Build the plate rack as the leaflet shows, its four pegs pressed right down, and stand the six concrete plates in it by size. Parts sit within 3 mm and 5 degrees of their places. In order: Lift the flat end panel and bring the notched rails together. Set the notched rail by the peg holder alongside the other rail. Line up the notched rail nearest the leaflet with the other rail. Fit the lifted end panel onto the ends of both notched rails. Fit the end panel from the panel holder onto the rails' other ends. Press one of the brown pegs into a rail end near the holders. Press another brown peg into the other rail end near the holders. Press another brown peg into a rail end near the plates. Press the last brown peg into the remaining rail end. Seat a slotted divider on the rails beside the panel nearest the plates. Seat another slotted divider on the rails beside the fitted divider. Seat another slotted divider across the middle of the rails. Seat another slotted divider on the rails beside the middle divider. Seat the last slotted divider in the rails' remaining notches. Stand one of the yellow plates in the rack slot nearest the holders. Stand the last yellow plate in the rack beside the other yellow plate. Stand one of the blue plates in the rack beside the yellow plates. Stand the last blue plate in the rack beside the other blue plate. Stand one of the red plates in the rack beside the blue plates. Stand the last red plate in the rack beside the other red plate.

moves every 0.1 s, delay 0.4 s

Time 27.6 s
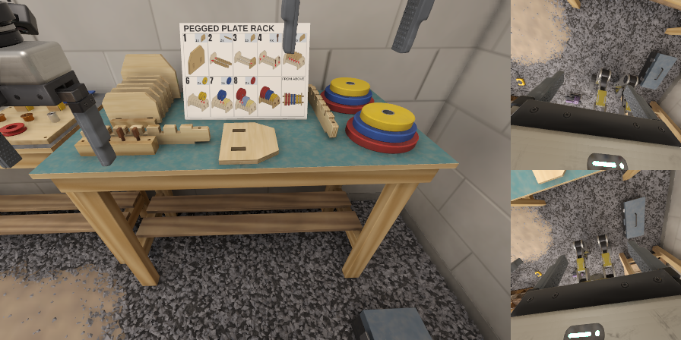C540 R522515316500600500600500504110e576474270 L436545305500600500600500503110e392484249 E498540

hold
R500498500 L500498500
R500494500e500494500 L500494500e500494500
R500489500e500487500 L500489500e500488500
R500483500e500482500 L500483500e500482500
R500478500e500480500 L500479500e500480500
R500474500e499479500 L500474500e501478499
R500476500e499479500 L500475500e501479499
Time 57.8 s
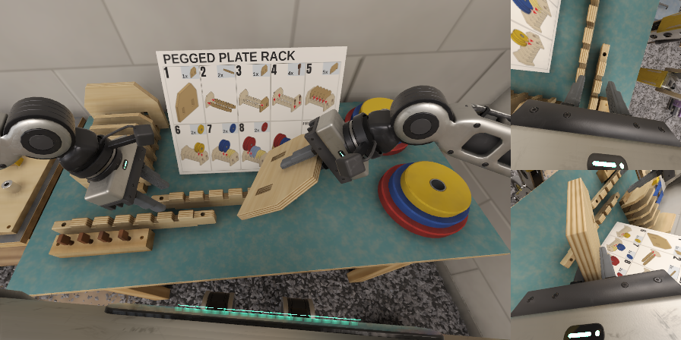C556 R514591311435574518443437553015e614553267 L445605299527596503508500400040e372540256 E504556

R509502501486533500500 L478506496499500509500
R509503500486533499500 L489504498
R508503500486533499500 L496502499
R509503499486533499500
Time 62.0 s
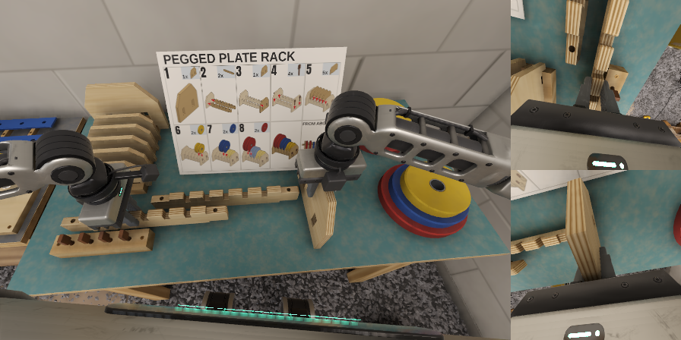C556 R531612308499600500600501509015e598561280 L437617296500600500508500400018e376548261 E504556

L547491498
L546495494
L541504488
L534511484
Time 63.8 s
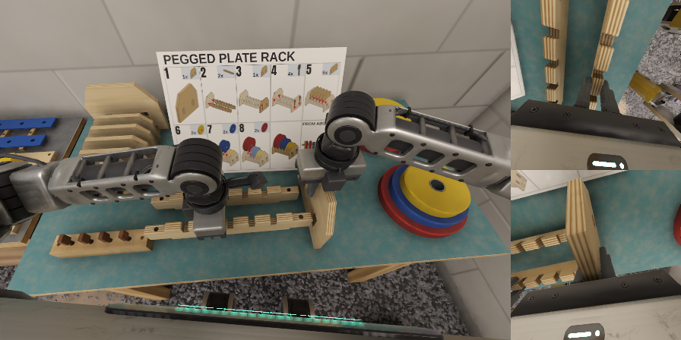C556 R531612308499600500600501509015e598561280 L479617291499600500509500400018e409573286 E504556

L506499500
L506499500
L506499501
L506500501
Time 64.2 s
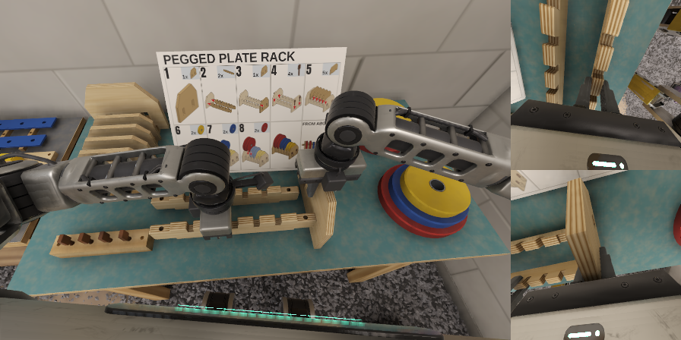C556 R531612308500600500600500509015e598561280 L482617291499600500509500400018e412573287 E504556

L505500501
L505499500
L506499500
L506500501
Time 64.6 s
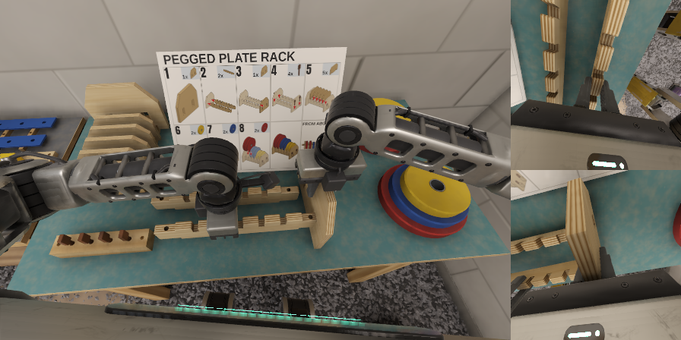C556 R531612308500600500600500509015e598561280 L485617291499600500509500400018e414574288 E504556

L506500501
L506499501
L506499500e505498505
L505499500e505497506
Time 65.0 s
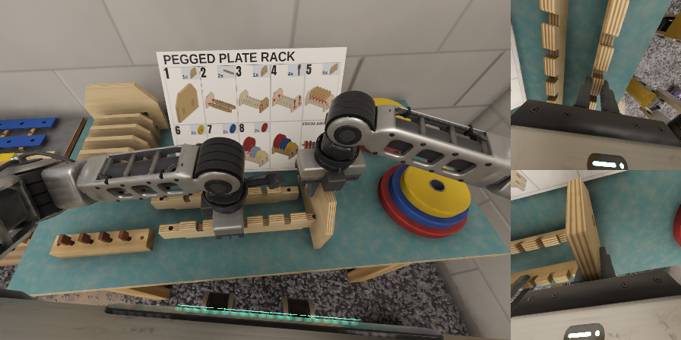C556 R531612308500600500600500509015e598561280 L487617291499600500509500400018e417575289 E504556

L505499501e505497505
L506499501e505498504
L505500500e505498503
L503500500
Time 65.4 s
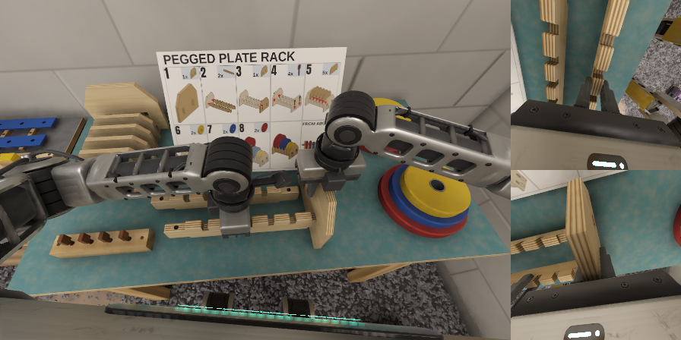C556 R531611308500600500600500509015e598561280 L490617292499600500509500400018e419574291 E504556

hold
hold
L499501500500500498500
L499503500500500497500
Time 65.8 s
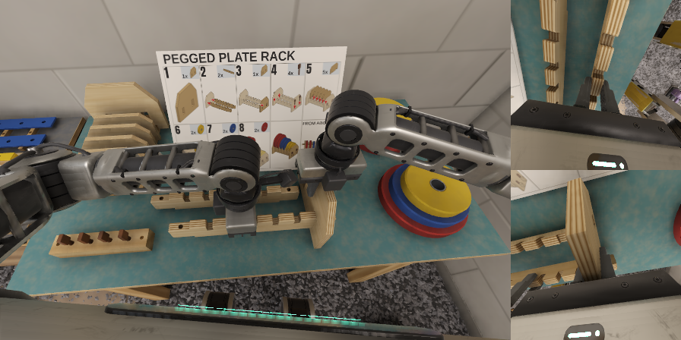C556 R531611308499600500600501509015e598561280 L492617292499600500509500400018e421573292 E504556

L499504500501500496500
L499504500501500497500
L499502500500500498500
L499501500500500499515
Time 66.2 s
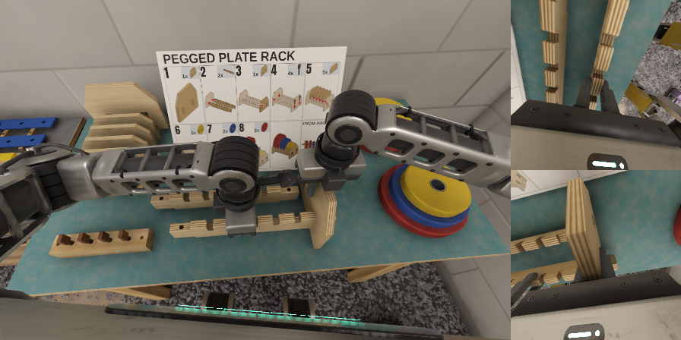C556 R531611308499600500600501509015e598561280 L491618292501600500509500400018e419573291 E504556

L500500500
hold
hold
hold
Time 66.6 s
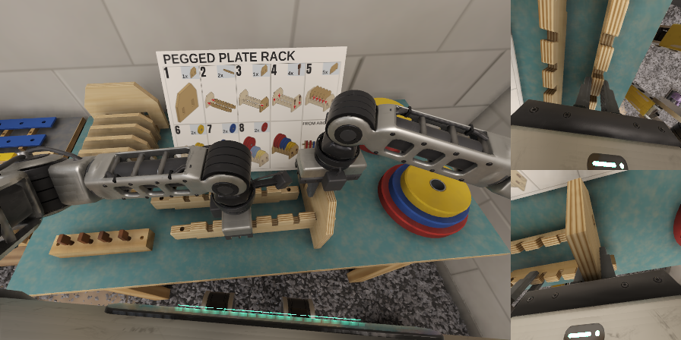C556 R531611308499600500600501509015e598561280 L491619292504600501509500400031e417574290 E504556

hold
L500485500
L499471502
L490475512500500501500
L480489524499500502500
L473503533499500502500
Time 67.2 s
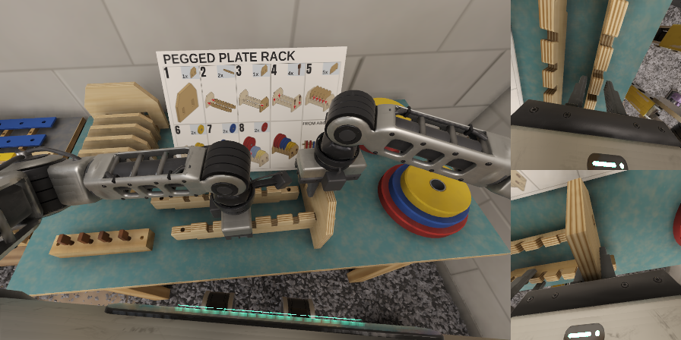C556 R531611308500600500600500509015e598561281 L491616292504600501509500400033e417573291 E504556

L471512535500500502500
L475513529500500502500
L482509521500500502500
L491505511
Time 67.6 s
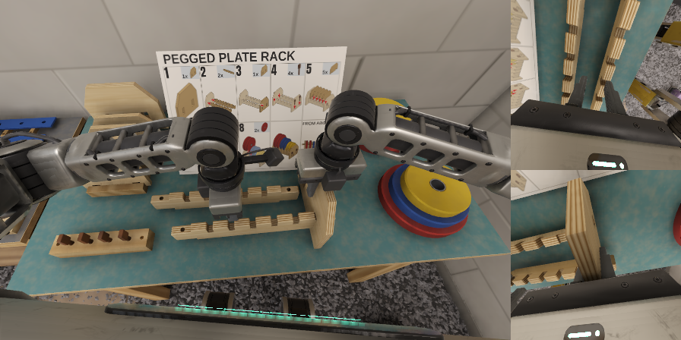C556 R531611308500600500600500509015e598561281 L484611301502600500509500400033e412567292 E504556

L497501504
hold
L500500500
hold
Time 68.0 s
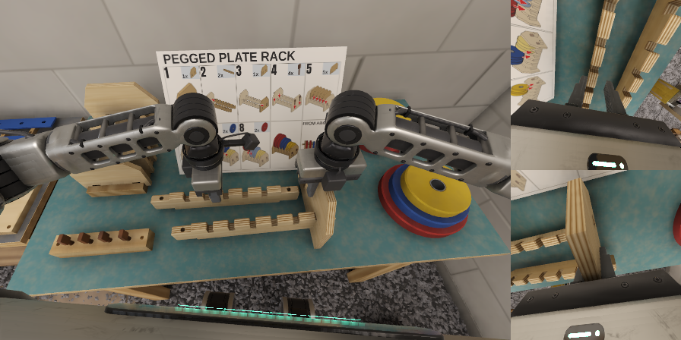C556 R531611308500600500600500509015e598561281 L475615311500600500509500400033e406565290 E504556

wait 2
L500512500500501500500
L499524500
L499527500500501500500
L499523500
L500513500
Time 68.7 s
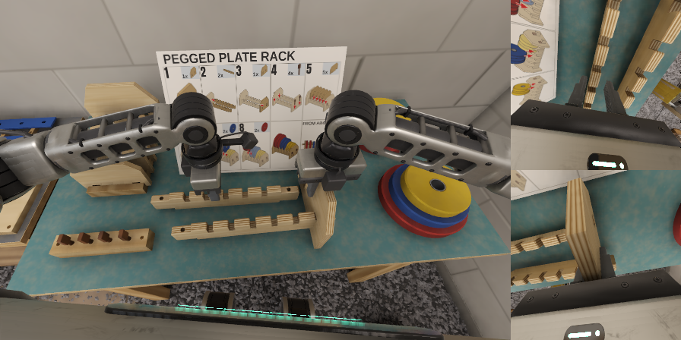C556 R531611308500600500600500509015e598561281 L475615311500600500509500400033e406566290 E504556

hold
hold
L500500500500500500468
hold
